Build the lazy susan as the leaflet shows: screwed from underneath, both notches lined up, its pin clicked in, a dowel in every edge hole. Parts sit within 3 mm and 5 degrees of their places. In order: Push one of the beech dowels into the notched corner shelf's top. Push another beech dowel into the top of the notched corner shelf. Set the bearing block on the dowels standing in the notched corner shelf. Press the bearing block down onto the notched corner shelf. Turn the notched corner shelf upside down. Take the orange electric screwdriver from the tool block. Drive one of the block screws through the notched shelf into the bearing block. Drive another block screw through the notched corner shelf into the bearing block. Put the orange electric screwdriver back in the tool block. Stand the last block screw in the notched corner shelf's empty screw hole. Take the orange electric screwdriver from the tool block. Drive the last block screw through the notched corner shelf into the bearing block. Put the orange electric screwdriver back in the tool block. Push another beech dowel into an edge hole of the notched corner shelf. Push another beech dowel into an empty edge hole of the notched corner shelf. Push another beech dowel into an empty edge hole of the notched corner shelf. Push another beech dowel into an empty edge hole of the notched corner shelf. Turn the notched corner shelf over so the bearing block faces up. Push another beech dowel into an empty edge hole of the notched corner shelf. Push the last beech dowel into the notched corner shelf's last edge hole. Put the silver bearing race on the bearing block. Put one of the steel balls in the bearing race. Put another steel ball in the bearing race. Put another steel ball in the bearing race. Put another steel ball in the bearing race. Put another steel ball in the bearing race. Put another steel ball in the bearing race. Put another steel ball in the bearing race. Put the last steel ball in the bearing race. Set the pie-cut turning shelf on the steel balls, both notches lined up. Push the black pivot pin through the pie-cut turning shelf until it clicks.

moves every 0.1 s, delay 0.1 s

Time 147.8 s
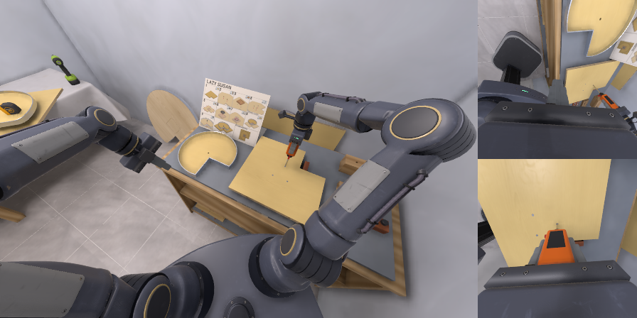C552 R561637372500600499546501589042e581548303 L438615330541591511551467579000e418535250 E486552

R501507499
hold
R501507499
hold
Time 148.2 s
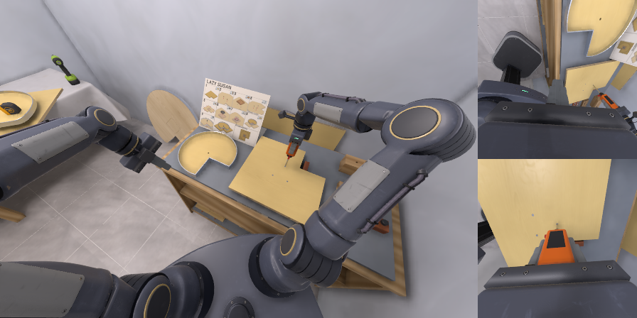C552 R561637372500600499546501589042e581548303 L438615330541591511551467579000e418535250 E486552

R500507499
hold
R501507499
R501507499
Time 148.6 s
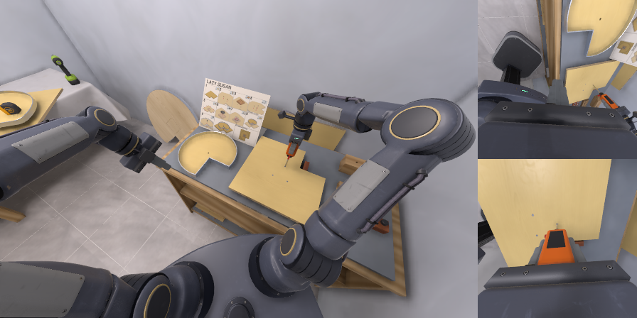C552 R561637372500600499546500589042e581548303 L438615330541591511551467579000e418535250 E486552

hold
hold
R501508499
hold
hold
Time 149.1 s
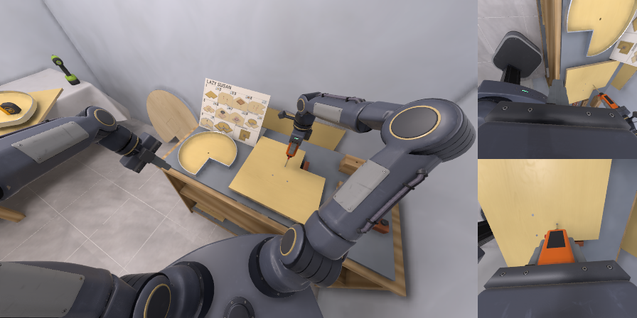C552 R561637372500600499545501589042e581548303 L438615330541591511551467579000e418536250 E486552

hold
R501500499
R502492499
R506482499
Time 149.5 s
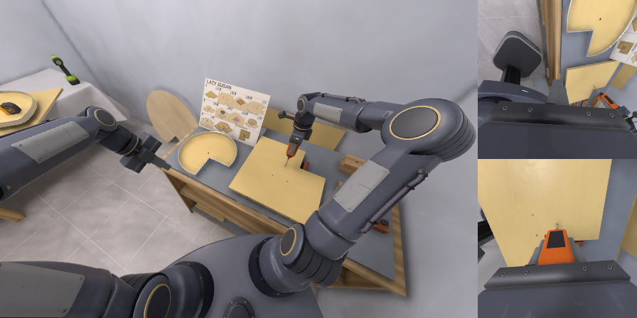C552 R561637371500600499546501589042e581548302 L438616330541591511551467579000e418535250 E486552

R514474498
R528470498
R544470500
R557481500
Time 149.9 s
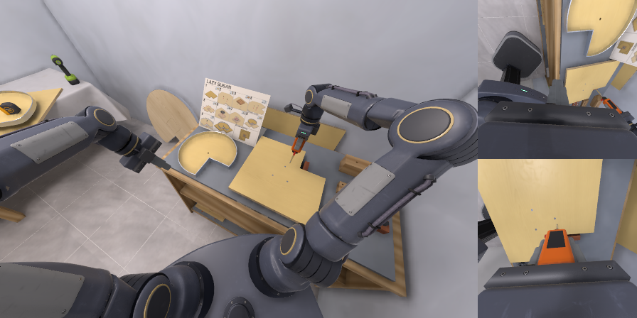C552 R568628371500600500547500588042e581546298 L438615330541591511551467579000e418535250 E486552

R564492500
R567498500
R567499500
R567499499
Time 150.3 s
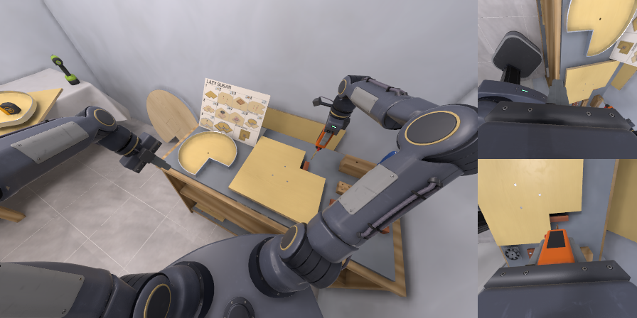C552 R594623372499600499547501588042e585547296 L438615330541591511551467579000e418535250 E486552

R566499499
R566499500e522525513
R566499500e524531516
R562501500
